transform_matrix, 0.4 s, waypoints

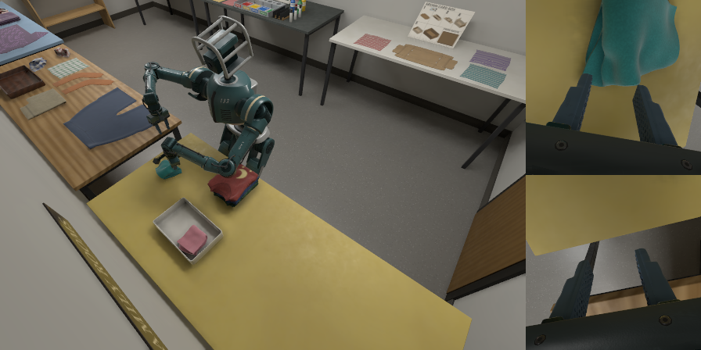R 329 -279 155, 0 0 -100, 100 -1 0, 45. L 435 -86 85, -1 -34 -94, -30 -90 33, 44. Base. Camera 790 895 1125, -46 -41 -78, -65 76 -2
right matrix: 0.010 1.000 0.002 0.329 1.000 -0.010 0.000 -0.279 0.000 0.002 -1.000 0.155; gripper: 0.045
left matrix: 0.955 -0.296 -0.014 0.435 -0.283 -0.896 -0.342 -0.086 0.089 0.331 -0.939 0.085; gripper: 0.044
base: 0.000 0.000 0.000

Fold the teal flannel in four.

right matrix: 0.010 1.000 0.001 0.329 1.000 -0.010 0.000 -0.279 0.000 0.001 -1.000 0.155
left matrix: 0.757 -0.653 -0.022 0.435 -0.646 -0.743 -0.176 -0.063 0.099 0.147 -0.984 0.094; gripper: 0.047
